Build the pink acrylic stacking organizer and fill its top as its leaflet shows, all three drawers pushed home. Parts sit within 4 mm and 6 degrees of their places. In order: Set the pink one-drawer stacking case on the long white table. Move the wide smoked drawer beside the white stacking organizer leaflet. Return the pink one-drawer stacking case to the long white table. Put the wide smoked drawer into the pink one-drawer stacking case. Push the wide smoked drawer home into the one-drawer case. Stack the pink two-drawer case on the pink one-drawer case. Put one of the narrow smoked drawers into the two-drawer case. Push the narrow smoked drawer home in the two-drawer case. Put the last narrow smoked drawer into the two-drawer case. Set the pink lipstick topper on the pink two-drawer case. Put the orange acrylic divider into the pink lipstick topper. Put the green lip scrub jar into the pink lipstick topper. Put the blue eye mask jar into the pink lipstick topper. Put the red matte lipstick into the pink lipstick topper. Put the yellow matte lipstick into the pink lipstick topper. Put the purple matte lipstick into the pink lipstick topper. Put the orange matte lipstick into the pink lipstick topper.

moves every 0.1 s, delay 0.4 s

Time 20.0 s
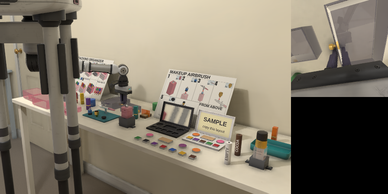C516 R465640701500600501424500565006e380569676

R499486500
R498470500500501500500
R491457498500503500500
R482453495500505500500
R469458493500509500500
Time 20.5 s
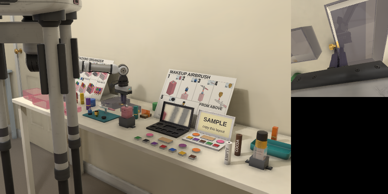C516 R465638701500600501424499565003e379568676

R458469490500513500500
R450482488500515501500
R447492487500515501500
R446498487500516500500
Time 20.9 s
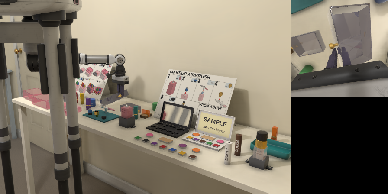C516 R460621700501600501428500570013e374561677

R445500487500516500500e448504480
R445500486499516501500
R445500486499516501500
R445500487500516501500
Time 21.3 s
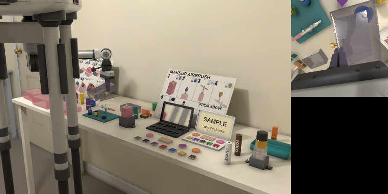C516 R436614694501600501448499585002e347555672

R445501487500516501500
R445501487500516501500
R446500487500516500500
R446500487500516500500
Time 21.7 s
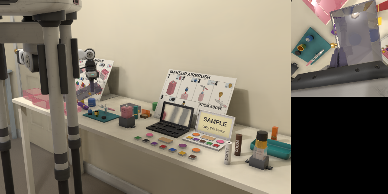C516 R412614688501600501470500595002e325556660

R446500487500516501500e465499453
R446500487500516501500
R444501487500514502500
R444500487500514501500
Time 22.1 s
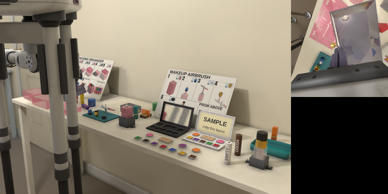C516 R388615682501600500494500600002e306554642

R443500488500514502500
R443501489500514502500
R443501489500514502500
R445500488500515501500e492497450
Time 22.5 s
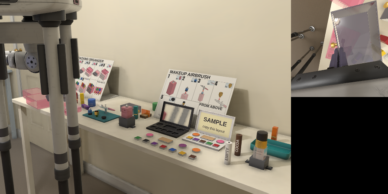C516 R368615676502600500516499599003e296554625

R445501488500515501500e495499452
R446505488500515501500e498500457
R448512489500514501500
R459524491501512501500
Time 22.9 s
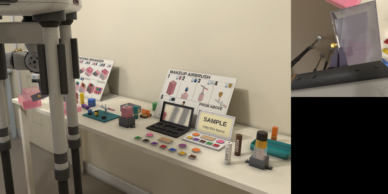C516 R341615669501600500541500591002e288552596

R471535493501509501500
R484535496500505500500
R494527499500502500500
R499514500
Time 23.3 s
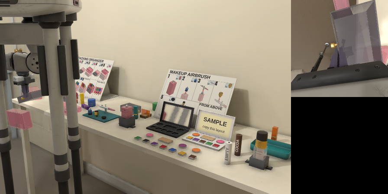C516 R319621664501600500559500581002e288554580

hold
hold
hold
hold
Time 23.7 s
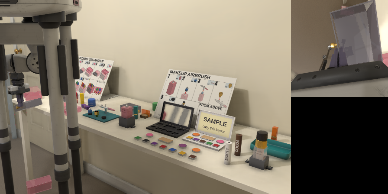C516 R315632663500600499563500578002e289558578

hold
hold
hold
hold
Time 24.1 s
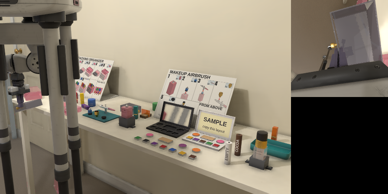C516 R315632663500600500563500578002e289558578

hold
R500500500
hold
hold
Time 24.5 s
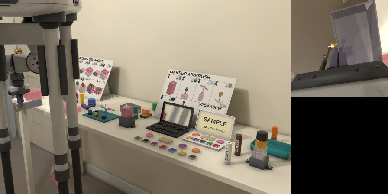C516 R315632663500600500563500578002e289558578

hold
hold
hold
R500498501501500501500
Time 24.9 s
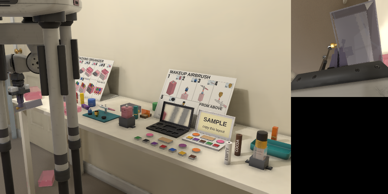C516 R315632663500600500563500578002e289559578

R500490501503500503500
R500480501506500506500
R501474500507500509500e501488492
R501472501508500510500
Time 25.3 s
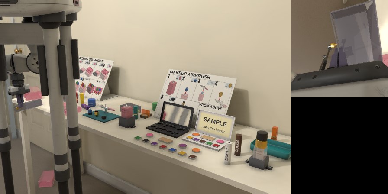C516 R315632663500600500563500578002e289558578

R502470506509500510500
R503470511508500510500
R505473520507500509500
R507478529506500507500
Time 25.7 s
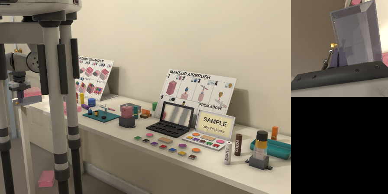C516 R315623663490599508563500578002e289555576

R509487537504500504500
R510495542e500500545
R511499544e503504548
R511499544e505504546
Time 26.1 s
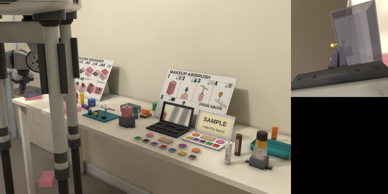C516 R317611670476595519563501578002e289548578

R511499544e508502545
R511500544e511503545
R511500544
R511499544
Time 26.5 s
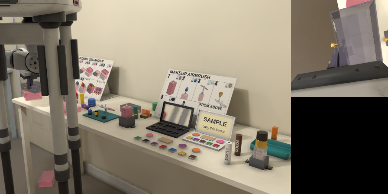C516 R321609691473594521563501578002e289547602

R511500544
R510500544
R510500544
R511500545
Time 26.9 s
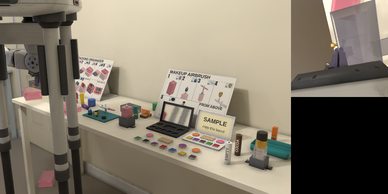C516 R326609710473594521563500578002e295548621

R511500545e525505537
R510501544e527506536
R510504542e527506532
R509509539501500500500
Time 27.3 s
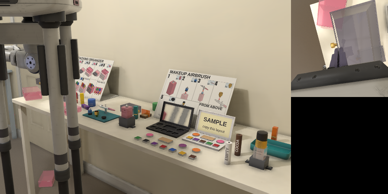C516 R330609730473594521563500578002e304548638

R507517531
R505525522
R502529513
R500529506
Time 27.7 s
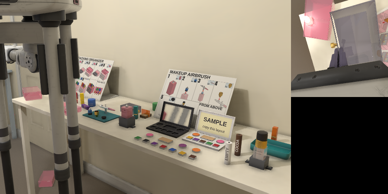C516 R335611748473594521563500578002e316551653

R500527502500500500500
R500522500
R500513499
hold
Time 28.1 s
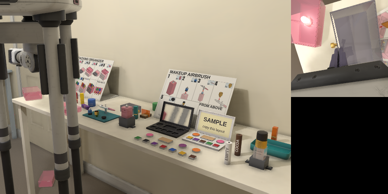C516 R336622755473594522563500578002e322557658

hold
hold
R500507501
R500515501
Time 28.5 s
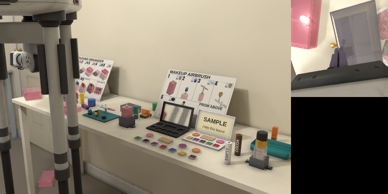C516 R336628755473594521563500578002e323560658

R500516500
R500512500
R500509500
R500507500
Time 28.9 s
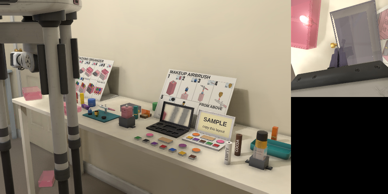C516 R336631755473594521563500578002e323560658

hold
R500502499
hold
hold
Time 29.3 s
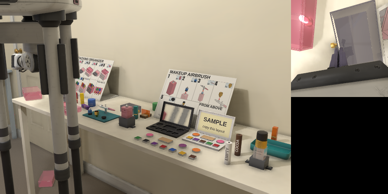C516 R336636755473594522563500578002e324563659

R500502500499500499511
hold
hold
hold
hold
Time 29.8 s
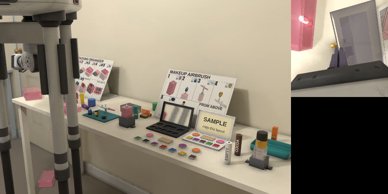C516 R336636755473594522563500578002e324563659

hold
hold
hold
R503488497
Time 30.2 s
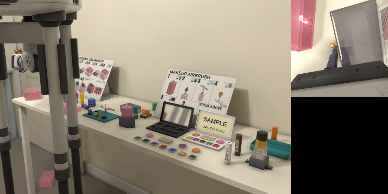C516 R336637755473594521563500578013e324564659

R506475495
R506465494
R506459495e493482496
R503453497e495479498
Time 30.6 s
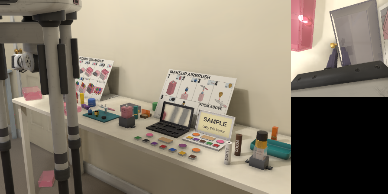C516 R337635755473594521563500578013e324563658

R501450497499500500507e496475498
R503450490e493476494
R507455479498500498521
R510468465497500496500
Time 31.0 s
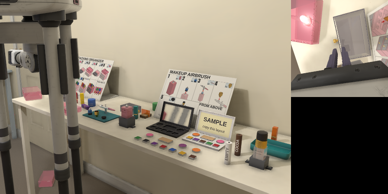C516 R339617753474594521563500578013e321554657

R513481454496500495518
R515490449495500495500
R516494447495500495515
R516495446495500494500
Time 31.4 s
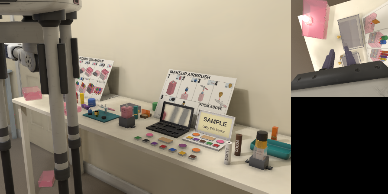C516 R342599744476595519563500578034e315545652

R516495446495500494515
R516495447494500494500e485504478
R517495447494500494514e486506478
R516496447495499494500
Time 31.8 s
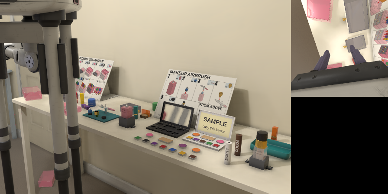C516 R349595721484598514563500578063e306543641

R516495447495499495514
R516495448495500495500
R516495451495500495507e490497478
R512497460495500495500e492496481
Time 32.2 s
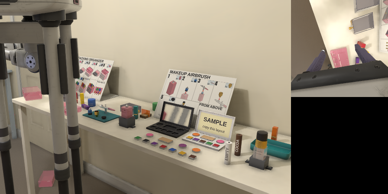C516 R357592699492599507563500578090e299545630

R509498472
R505499486498500498500
hold
hold
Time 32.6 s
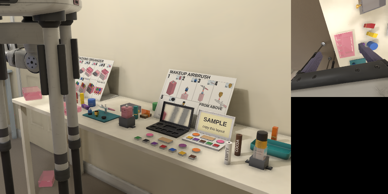C516 R363590678499600501563500578110e295544621

hold
hold
hold
B500502499
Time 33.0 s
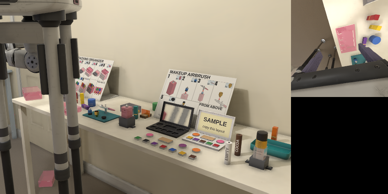C516 R364590675500600499563500578110e294544619

B501504499
B502506498
B503507497
B503508496
R500500499 B503510496
R500500499 B504512496
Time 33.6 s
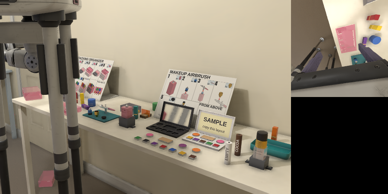C516 R363590675500600499563500578110e293544620

B505514495
B506516494
B506518493
B506519492
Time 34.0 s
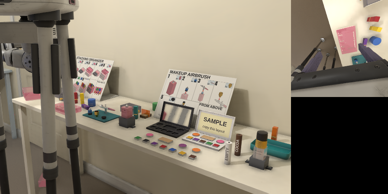C516 R361590676500600499564501577110e290544622

B507520492
B508522491
B508524490
B508525490
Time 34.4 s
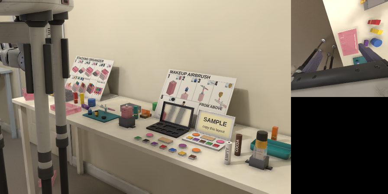C516 R357590678500600499566500576110e284544626

B509526490
B510528489
B510530488
B511531488
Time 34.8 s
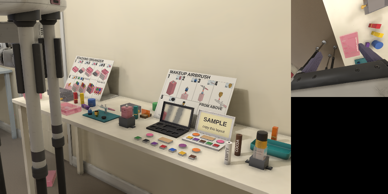C516 R351590681500600499568500574110e276544631

B511532487
B512533487
B512535486
B512536486
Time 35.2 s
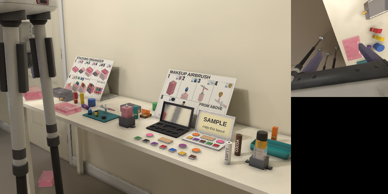C516 R344590685500600499570501572110e269544637

B513537485
B513538485
B514539485
B514540484
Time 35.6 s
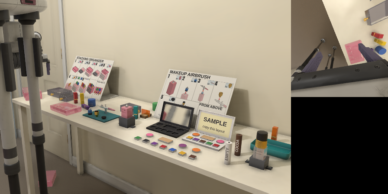C516 R336590690500600499573500569110e259544645

B514540484
B514541483
B515542483
B516543483
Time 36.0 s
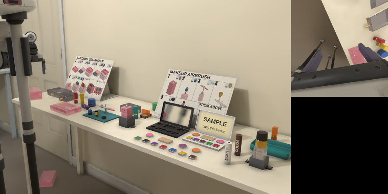C516 R325590698500600499576500565110e244544658

B516544483
B515545482
R500500500 B515545482
B516545482
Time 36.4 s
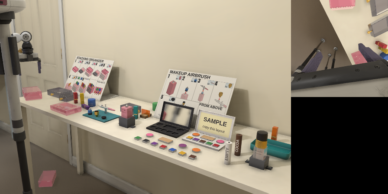C516 R317590704500600499579500561110e236544666

B516545482
B516546482
B516546482
B517546482
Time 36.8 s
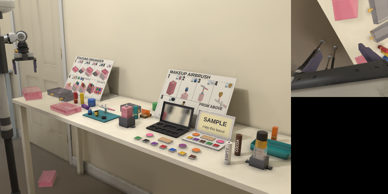C516 R305590714500600499582500557110e220544683

B517547481
B516547481
B516546482
B516546482
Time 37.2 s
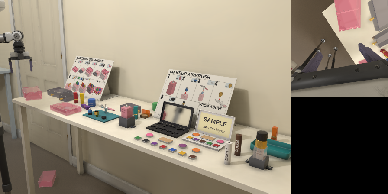C516 R295590724500600499585500552110e209544697

B516546482
B516546481
B517546482
B516546482
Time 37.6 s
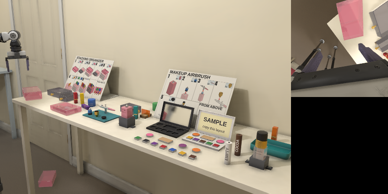C516 R285590734500600499588500547110e198544712

B516545482
B516544482
B515544483
B515543483
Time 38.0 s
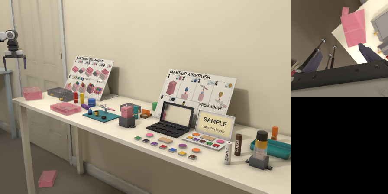C516 R276590745500600499591500542110e188544728

B515542483
B515542483
B514541484
B514540484
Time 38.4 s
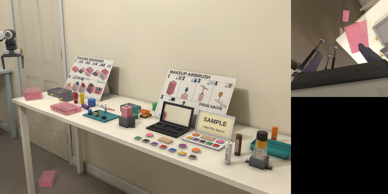C516 R268590756500600499593501537110e179544743

B514539484
B513539485
B513537486
B513536486
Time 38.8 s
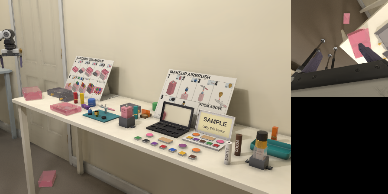C516 R261590766500600499595500532110e172544758

B512535486
B511534486
B511532487
B511531488
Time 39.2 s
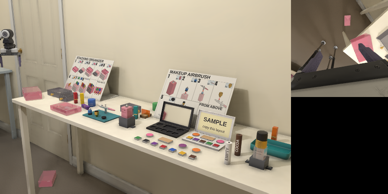C516 R255590776500600499596500528110e165544772

B511530488
B510529488
B509527489
B509526490
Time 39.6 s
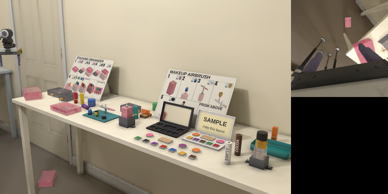C516 R250590785500600499597500524110e161544784

B508524491
B508522491
B507521492
B507520492
